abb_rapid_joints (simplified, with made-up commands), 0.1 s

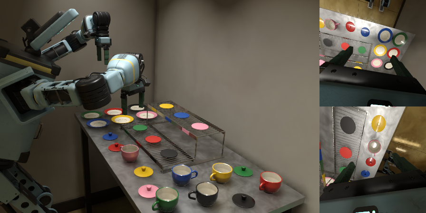R joints 136 62 -96 109 104 -99 -73, 452 -332 262, 0 -1 -100, -87 -50 0, 110. L joints 136 11 -71 83 111 -115 80, 432 22 418, 0 0 -100, 0 100 0, 110. Torso joints 434. Base. Camera -9 -1395 666, 46 83 -32, 88 -48 3
T_ROB_R: MoveAbsJ [135.5,62.2,-96.3,108.8,103.8,-99.4,-72.9], v10, fine, tool0;
T_ROB_R: g_MoveTo 110.0;
T_ROB_L: MoveAbsJ [136.3,10.9,-70.5,82.6,111.1,-115.0,80.3], v10, fine, tool0;
T_ROB_L: g_MoveTo 110.0;
Set_torso [434.3];
Set_base [0.0,0.0,0.0];

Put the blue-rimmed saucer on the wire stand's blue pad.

T_ROB_R: MoveAbsJ [135.2,62.0,-96.2,110.0,103.4,-98.6,-71.6], v50, fine, tool0;
T_ROB_L: MoveAbsJ [136.2,10.9,-70.5,82.6,111.1,-115.0,80.3], v10, fine, tool0;
